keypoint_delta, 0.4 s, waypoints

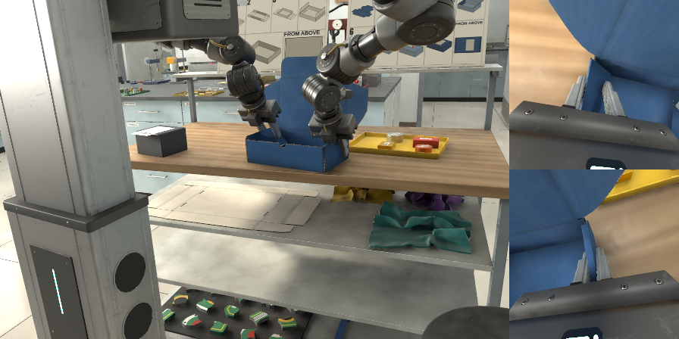R 219 301 1109, 33 82 46, 83 -2 -55, 9. L 35 269 1232, 34 81 49, 83 -1 -55, 32. Base. Camera 331, -2 29 96, 100 5 0

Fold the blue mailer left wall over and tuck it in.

R500512499507496501500496506 L503515501489503506497498501 B500500500
